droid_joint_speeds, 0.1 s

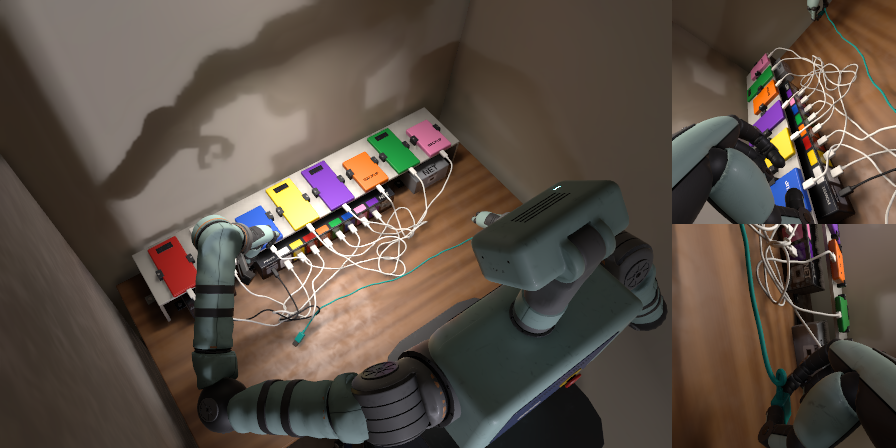R joints -21 32 -7 135 24 -78 18, 314 -336 873, 16 -44 -88, 94 33 0, 4, tips 15 26 91, 15 49 93, 6 38 52. L joints 39 50 -16 102 115 -102 -7, 475 226 1042, 8 3 -100, -26 97 1, 14, tips 14 -20 90, 14 -58 91, 6 -36 62. Torso joints 317. Base. Camera -86 446 2074, 44 -32 -84, -56 -83 2

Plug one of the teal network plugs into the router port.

[-0.10, 0.22, 0.35, -0.18, 0.25, 0.24, -0.03, 1.00, 0.000, 0.000, 0.000, 0.000, 0.000, 0.000, 0.000, 0.000, 0.000, 0.00, 0.00, 0.00, 0.00, 0.00, 0.00, 0.00, 0.83, 0.000, 0.000, 0.000, 0.000, 0.000, 0.000, 0.000, 0.000, 0.000, 0.000, 0.000, 0.000, 0.00]
